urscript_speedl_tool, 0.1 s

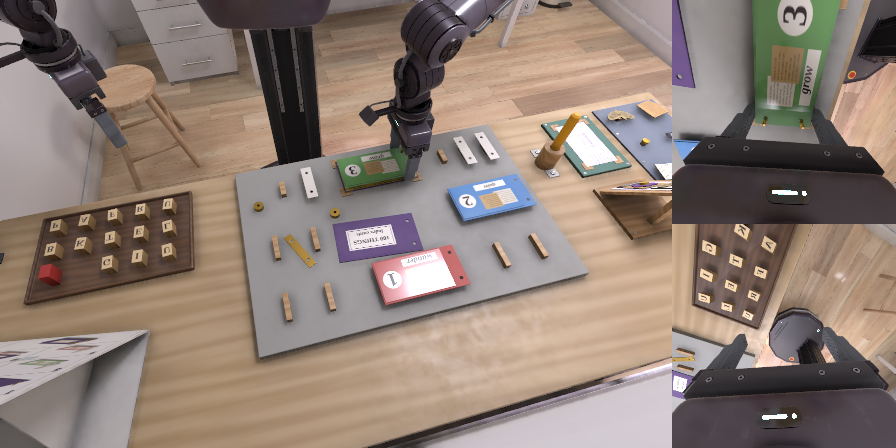R -422 446 509, 0 100 0, -67 0 74, 110. L 131 592 546, 0 100 0, -25 0 97, 81. Base. Camera 629, -2 84 54, 100 2 0

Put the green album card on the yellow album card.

speedl(in_tool([0.000, 0.000, 0.000, 0.00, 0.00, 0.00]), a=5) # right
rq_move(0) # right
speedl(in_tool([-0.006, -0.007, 0.005, 0.00, 0.00, 0.00]), a=5) # left
rq_move(41) # left
set_base([0.000, 0.000, 0.00])
